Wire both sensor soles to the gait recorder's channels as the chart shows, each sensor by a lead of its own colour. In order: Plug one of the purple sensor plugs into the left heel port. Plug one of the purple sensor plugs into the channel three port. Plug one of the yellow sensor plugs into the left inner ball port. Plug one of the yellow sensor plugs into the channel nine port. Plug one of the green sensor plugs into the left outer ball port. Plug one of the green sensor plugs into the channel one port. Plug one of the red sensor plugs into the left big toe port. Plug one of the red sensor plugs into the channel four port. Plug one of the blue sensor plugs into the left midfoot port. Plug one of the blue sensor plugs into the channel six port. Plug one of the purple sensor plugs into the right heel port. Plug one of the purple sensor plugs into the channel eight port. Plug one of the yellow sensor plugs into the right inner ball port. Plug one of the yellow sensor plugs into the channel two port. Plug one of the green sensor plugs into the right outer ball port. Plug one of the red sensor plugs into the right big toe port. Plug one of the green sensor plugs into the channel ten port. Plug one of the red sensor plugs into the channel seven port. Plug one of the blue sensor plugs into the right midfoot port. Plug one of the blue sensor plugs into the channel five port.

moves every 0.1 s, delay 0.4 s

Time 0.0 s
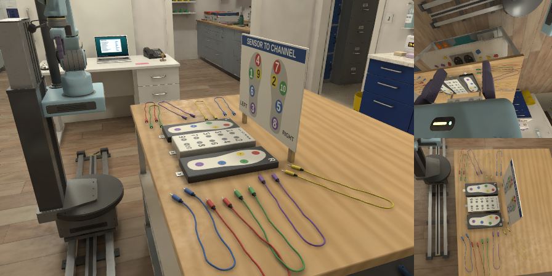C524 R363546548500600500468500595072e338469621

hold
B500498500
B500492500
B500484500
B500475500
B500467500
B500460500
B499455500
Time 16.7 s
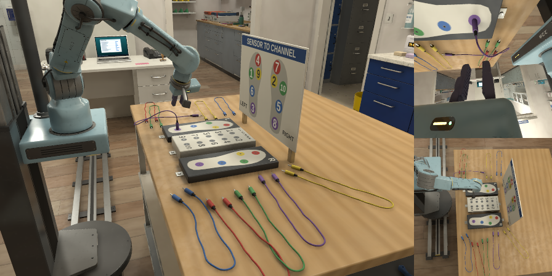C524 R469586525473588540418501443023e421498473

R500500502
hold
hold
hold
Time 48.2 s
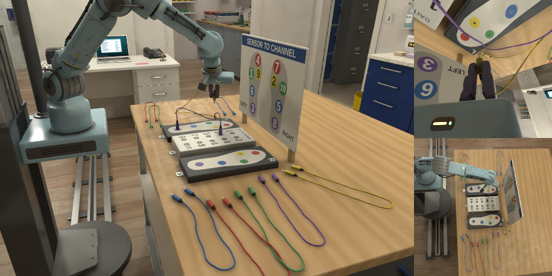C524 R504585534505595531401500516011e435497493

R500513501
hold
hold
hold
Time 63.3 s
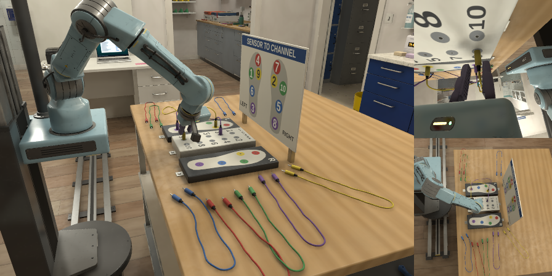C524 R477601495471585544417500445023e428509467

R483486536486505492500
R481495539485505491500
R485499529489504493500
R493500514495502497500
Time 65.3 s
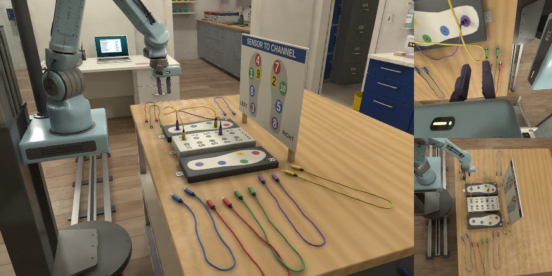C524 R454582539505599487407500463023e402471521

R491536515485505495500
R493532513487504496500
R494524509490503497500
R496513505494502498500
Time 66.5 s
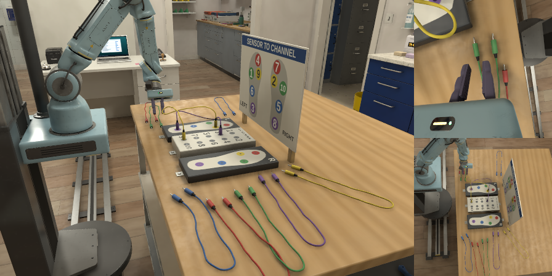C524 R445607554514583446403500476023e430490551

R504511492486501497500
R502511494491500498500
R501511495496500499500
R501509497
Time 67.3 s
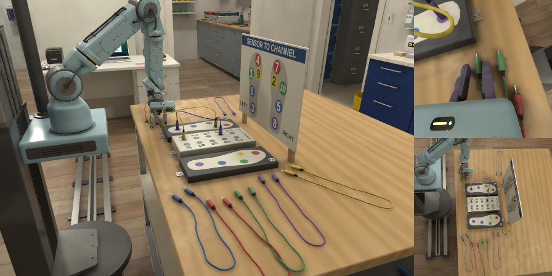C524 R449616547519559422403500477023e439507569

R500503500501500501479
hold
hold
hold
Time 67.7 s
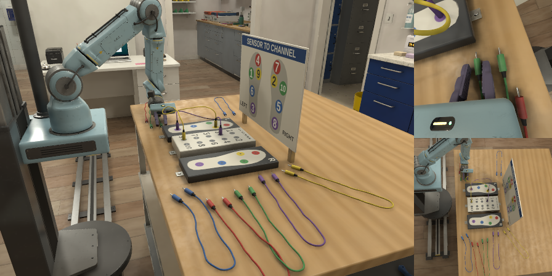C524 R449617547519558421403501477022e440508570

hold
hold
R500492500505500502500
R502479501510500503500e489470471
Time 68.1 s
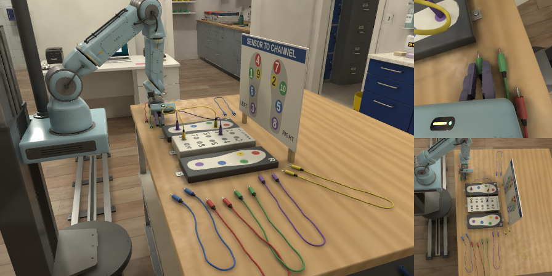C524 R449617547519558421403500477011e440508570

R504468500514500503500e481458458
R506463501517500504500
R507462501519500505500
R508462501519500504500
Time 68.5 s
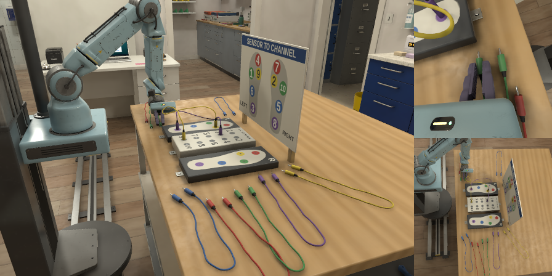C524 R449615547518562424403500476011e439506568

R510463501519501504500
R512462500519501505500
R518465498519500505500
R524471498519500505500
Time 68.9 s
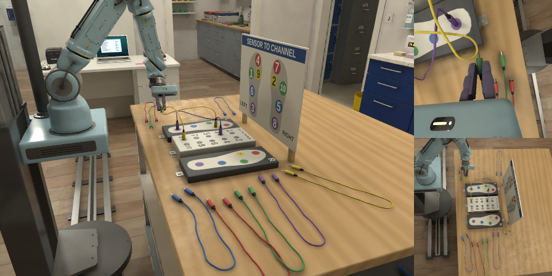C524 R452599548514581443403500476011e428487549

R532480497519500505500
R537488495520500505500
R539495494520500505500
R540498493519501504500
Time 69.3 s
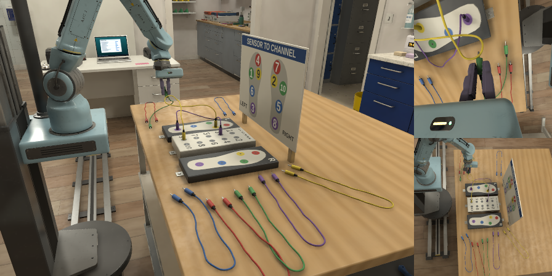C524 R457585548509593464403500477011e412475532

R541500493519501504500
R539502494519500505500
R539506494520500505500
R536512495520500504500
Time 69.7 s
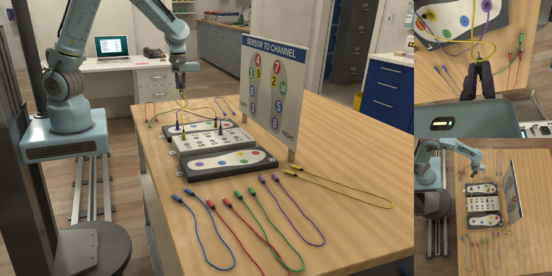C524 R474578546501600496403500476011e415477520

R529522497519501504500
R522531498519501505500e531546460
R511535500519500505500
R504537501518500504500
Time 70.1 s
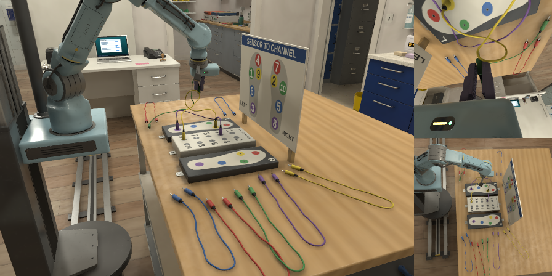C524 R491580543494597524403500476011e428487505

R501533502512500503500
R499525502505500502500
R498515501
hold
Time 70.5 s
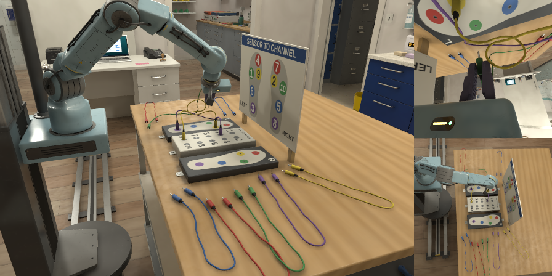C524 R499593543488585550403500476011e441505489

R500500500
hold
hold
hold
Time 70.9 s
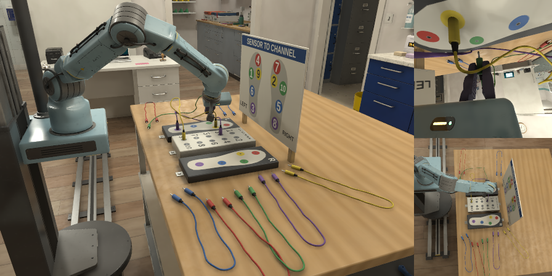C524 R499602543486581557403500476011e446516482

R500506500
R500511500
R500511500
R500508500
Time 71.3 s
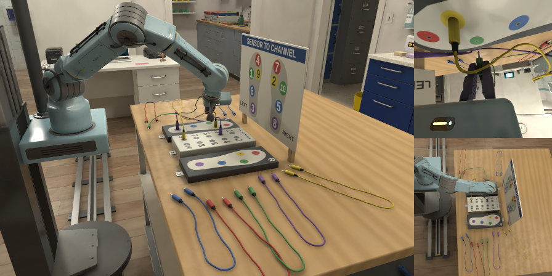C524 R499602543486581557403500476011e446516483

R500508500
R500508500
R500508500
R500510500
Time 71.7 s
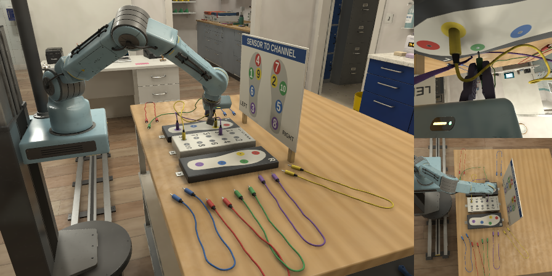C524 R499605543486581557403499476011e447518482

R500512500
R500511500
R500511500500500500500
R500507501
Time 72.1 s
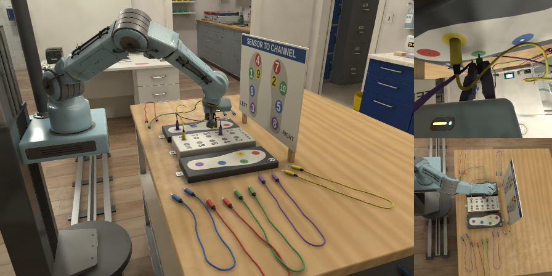C524 R499608543486581557403500476011e448520482

R500503501
R500499501
hold
hold
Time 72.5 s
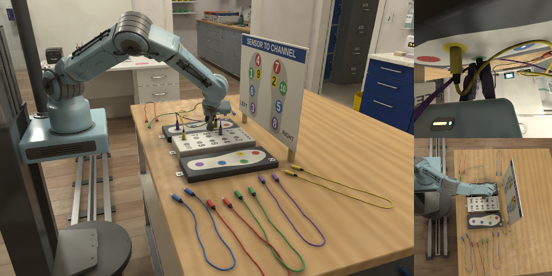C524 R499610543486581558403500476011e449522481

R500499500500500500512
hold
R500499500
hold
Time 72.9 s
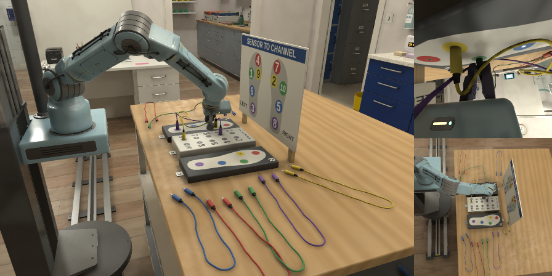C524 R499610543486581557403500476011e448521482

R500499500
R499493498
R498486497
R498477497
R499470499
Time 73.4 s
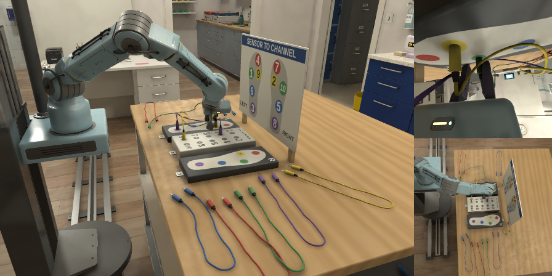C524 R499610543486581557403500476023e448521482

R499464500
R500460500
R500461500
R500465500
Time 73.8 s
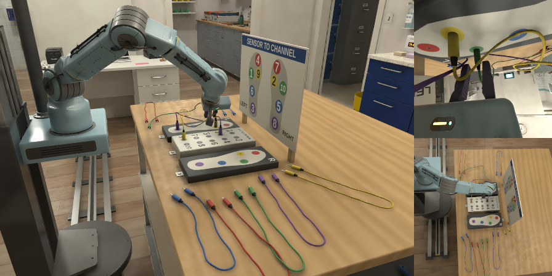C524 R498605542486581557403500476023e446517482

R500468500
R500474500
R500485500
hold
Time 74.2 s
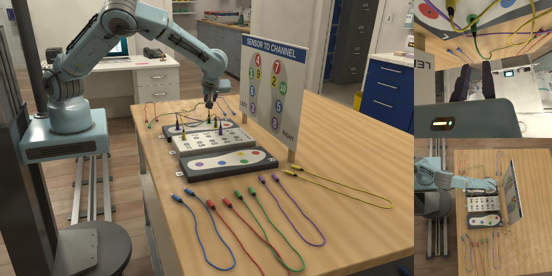C524 R498589542487581557403500477023e440508483

hold
R500500500
R499500500500501500500
R496501499498508500500
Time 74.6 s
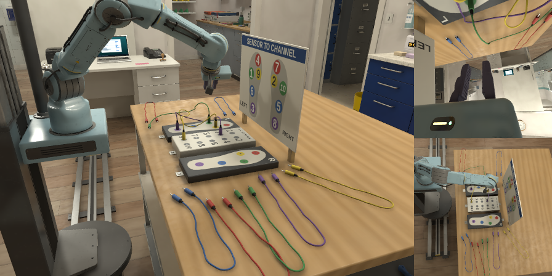C524 R498576542486581557403500477023e436503485

R491501499495515499500
R489501499493518499500
R489501498493518500500
R489502498493518500500
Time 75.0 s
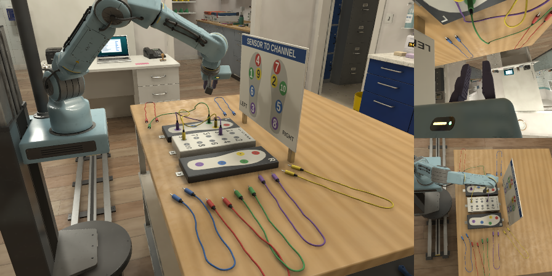C524 R497577542487581557402500478023e436502485

R488501498493517500500
R488501498493517501500
R488502498493518502500
R488502498493518502500
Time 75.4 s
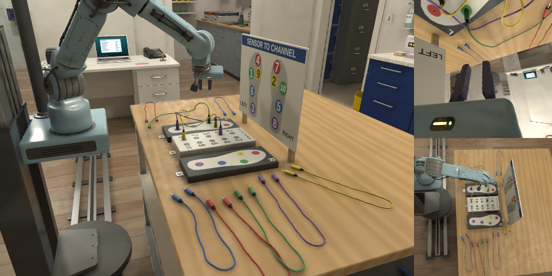C524 R493577541502587550400500505023e428493489

R487501498493518503500
R487501497493518503500
R487501498494517503500
R487501498494518504500
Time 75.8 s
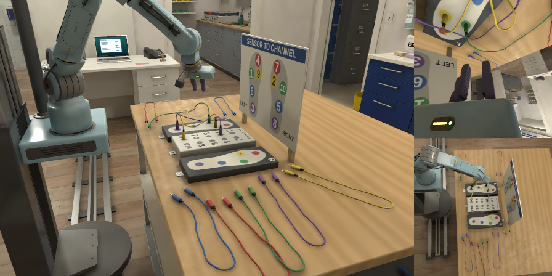C524 R488578541513591539405500531023e420484498

R487501498494518504500
R487502498495517505500
R486501498495517505500
R486501498495518505500
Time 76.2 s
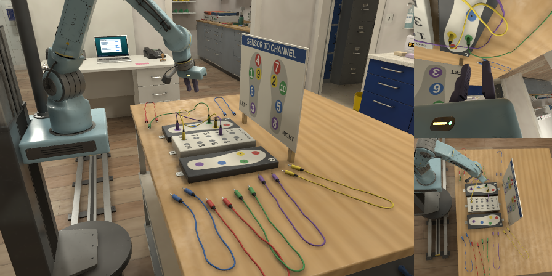C524 R482578539517595526417500556023e414478509

R486501498495518506500
R487502498496517506500
R486502498496517506500
R486502499497518507500
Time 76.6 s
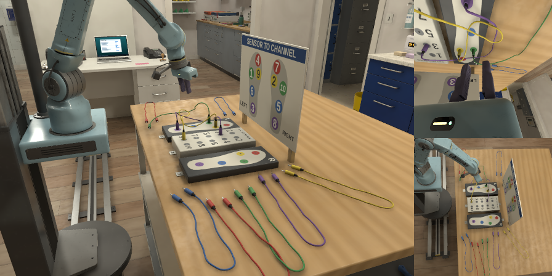C524 R476579538516598514435500576023e410474518

R486503499497518507500
R486504498497518507500
R486504498498517507500
R487505499499517507500
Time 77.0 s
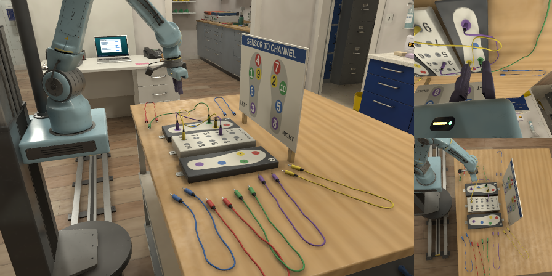C524 R470579538510599505458500591023e407473523

R487506500499518507500
R487507500500518507500
R487507500500518507500
R488508499500517507500
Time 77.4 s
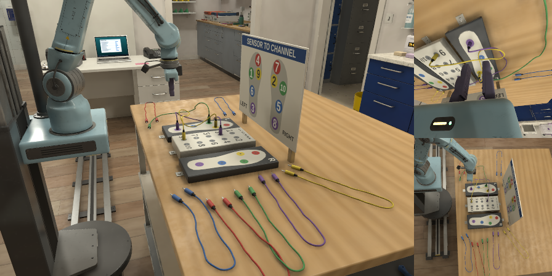C524 R464581537500600500484500599023e407473526

R489509500501517507500
R490509500502517507500
R490509501502518507500
R490510501502518506500
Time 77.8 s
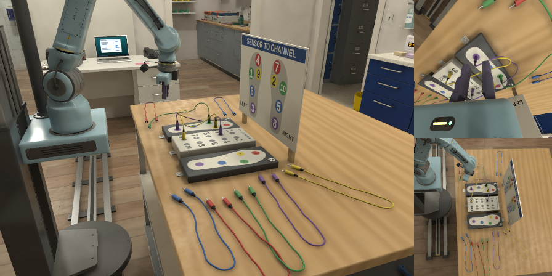C524 R459584537491600501508500600023e409474527

R492510501503517506500
R492510500504518506500
R493510500504517506500
R496506501502510503500
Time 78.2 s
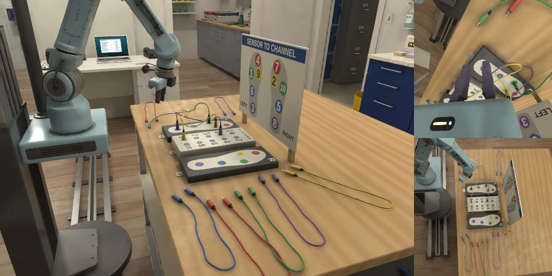C524 R454588537481598507535500594023e412475527

R499502501
hold
hold
hold
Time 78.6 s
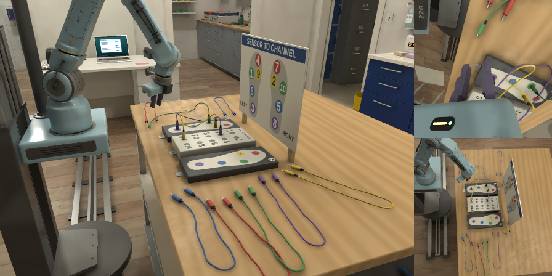C524 R451592537475595518559500580023e416477525

hold
R499494499501492501500
R499487499501484502500
R499484499501481502500
R499484501501481502500
R497485501501481502500
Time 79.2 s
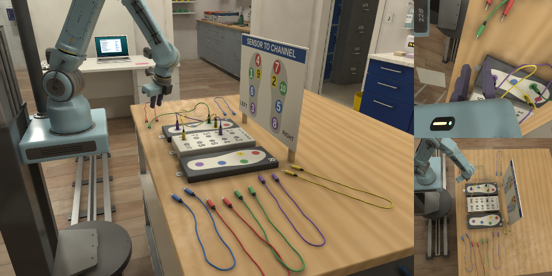C524 R451593537476595518560500580023e416477525

R495487503500481502500
R494488505500481503500
R493490507500481503500
R491493508500481502500
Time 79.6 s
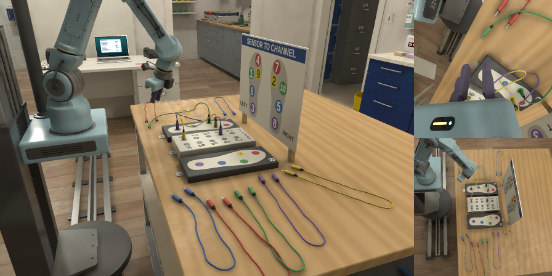C524 R450586537469594513537500593023e414476525

R489495509500481502500
R489498510500481502500
R489500510500480503500
R490502509500481503500
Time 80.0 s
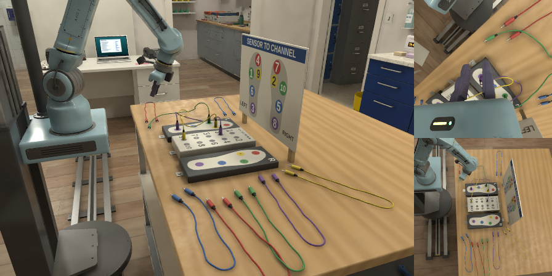C524 R447581539463593503509500600023e411475527

R491504509500481502500
R491507508499481502500
R492509508499481502500
R494510506499482502500e509503505
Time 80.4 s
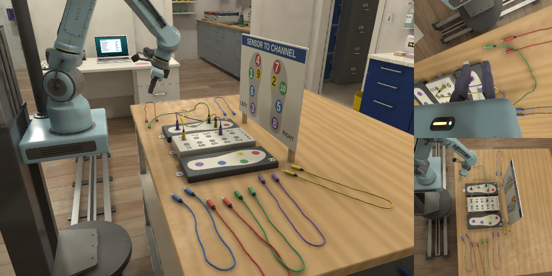C524 R443580543461592492480500598023e410474530

R494511505499482502500e509504505
R495513504499481501500e509505508
R496514505498481501500
R496513504498481502500
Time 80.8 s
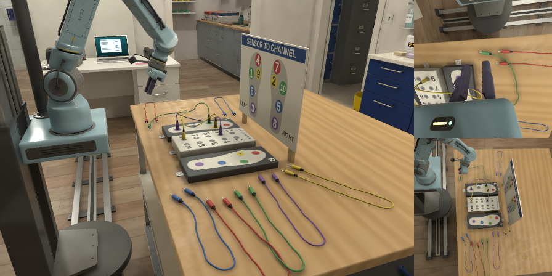C524 R439583547462590480452500588023e411475533

R497514503499481502500
R498514502499481501500
R498514502498481501500
R498514502498481501500
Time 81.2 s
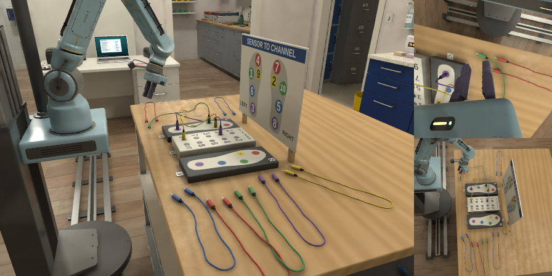C524 R437587549466589469432500574023e415477536

R499515502498481500500
R499515502498481500500
R499514502498481500500
R499514502498481500500
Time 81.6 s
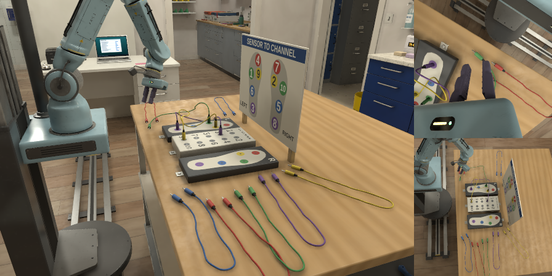C524 R436594550476587457412500548023e419480541

R499514503498481500500
R499514503498481500500
R499514502498482500500
R499509501498489500500
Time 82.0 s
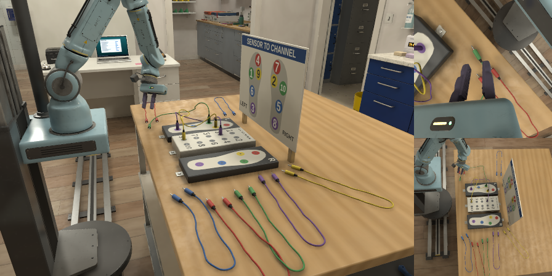C524 R435601551489585449402500521023e423483548

hold
hold
hold
hold
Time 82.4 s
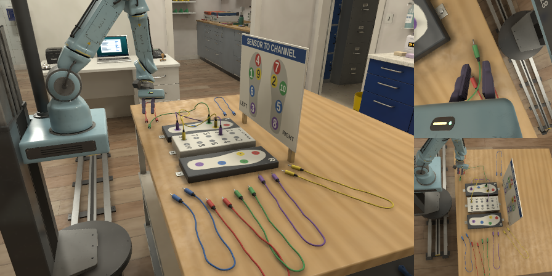C524 R435607552504584445400500492023e425487555

R501504496494500499500
R503508491488500498500
R504510490485500498500e516523522
R503510490485500499500e516525523
R503510491485500499500
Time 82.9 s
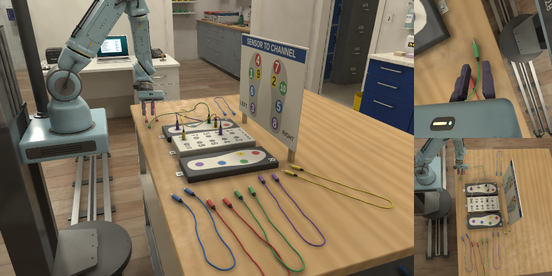C524 R435607552506583445401500489023e425487557

R503510492485500498500
R502511493490500499500
R501512495496500500500
R500510497
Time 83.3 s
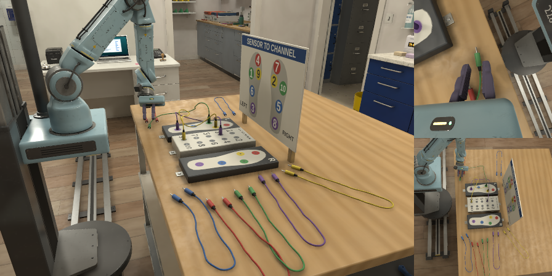C524 R436611548507570429401500490023e431496566

R500506500
R500503500
hold
R500503500500500500490
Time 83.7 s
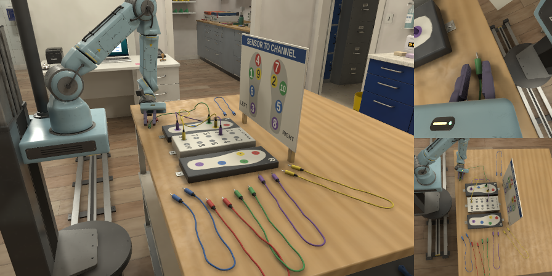C524 R437616545508559420401500490023e435506574

R500503500500500500490
R500503500501499501490
R500503500501499501487
hold
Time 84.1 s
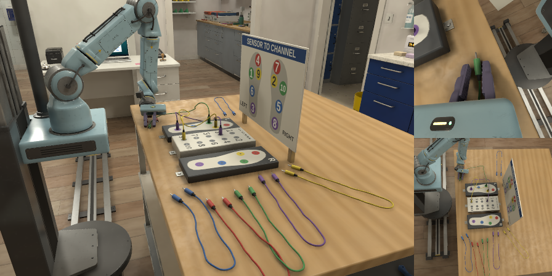C524 R437617544508559419401500490023e436507575

hold
hold
hold
hold
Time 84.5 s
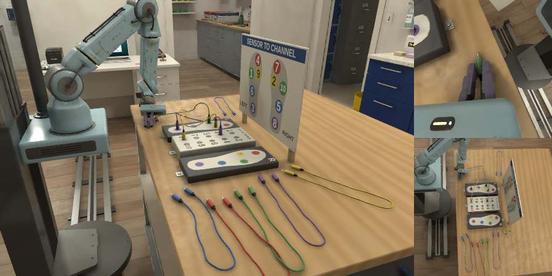C524 R437617544509558419401501489012e436507575

hold
R501492500504500501500
R503479500508500501500
R506466498512499501500
R509458497515499502500
R511455496516499502500
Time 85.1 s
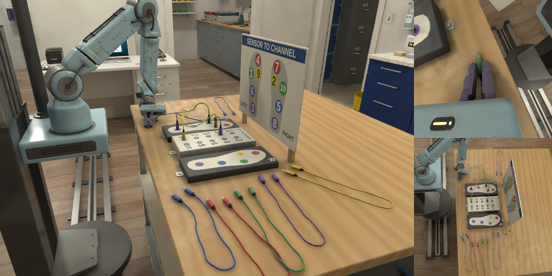C524 R437617544509558419401500489011e436507575

R514452495517498502500
R519454493518498502500
R525457491519499503500
R534467487519499503500
